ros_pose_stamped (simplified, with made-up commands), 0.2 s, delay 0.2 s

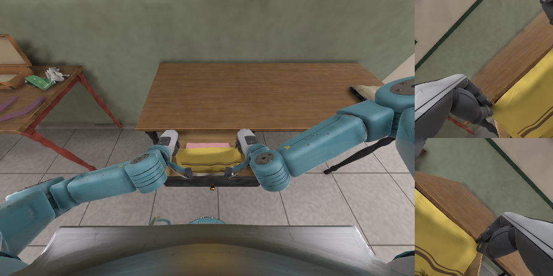R 397 -120 954, 29 0 -96, 96 1 29, 0, tips 14 42 123, 22 50 125, 5 42 122. L 394 116 954, 29 0 -96, -96 -1 -29, 0, tips 15 -37 124, 22 -48 125, 5 -45 122. Base. Head 0 55. Camera 124 0 1399, 57 0 -82, 0 -100 0
right_pose: {position: {x: 0.3968, y: -0.1202, z: 0.9540}, orientation: {x: 0.696, y: 0.703, z: 0.104, w: 0.104}}
right_gripper: {position: 0.0000}
right_thumb: {thumb_x: 0.0139, thumb_y: 0.0423, thumb_z: 0.1233}
right_index: {index_x: 0.0222, index_y: 0.0496, index_z: 0.1255}
right_middle: {middle_x: 0.0051, middle_y: 0.0423, middle_z: 0.1224}
left_pose: {position: {x: 0.3937, y: 0.1165, z: 0.9543}, orientation: {x: -0.702, y: 0.697, z: -0.104, w: 0.104}}
left_gripper: {position: 0.0000}
left_thumb: {thumb_x: 0.0154, thumb_y: -0.0370, thumb_z: 0.1238}
left_index: {index_x: 0.0215, index_y: -0.0482, index_z: 0.1250}
left_middle: {middle_x: 0.0048, middle_y: -0.0448, middle_z: 0.1224}
base: {forward: 0.0000, left: 0.0000, turn_left: 0.000}
head: {pan: -0.001, tilt: 0.960}

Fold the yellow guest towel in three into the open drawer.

right_pose: {position: {x: 0.3918, y: -0.1207, z: 0.9314}, orientation: {x: 0.697, y: 0.703, z: 0.097, w: 0.097}}
right_gripper: {position: 0.0001}
right_thumb: {thumb_x: 0.0200, thumb_y: 0.0764, thumb_z: 0.1039}
right_index: {index_x: 0.0181, index_y: 0.0246, index_z: 0.1116}
right_middle: {middle_x: 0.0049, middle_y: 0.0356, middle_z: 0.1183}
left_pose: {position: {x: 0.3889, y: 0.1169, z: 0.9315}, orientation: {x: -0.703, y: 0.697, z: -0.099, w: 0.098}}
left_thumb: {thumb_x: 0.0205, thumb_y: -0.0734, thumb_z: 0.1047}
left_index: {index_x: 0.0174, index_y: -0.0221, index_z: 0.1100}
left_middle: {middle_x: 0.0050, middle_y: -0.0374, middle_z: 0.1184}
base: {forward: 0.0000, left: -0.0002, turn_left: 0.000}
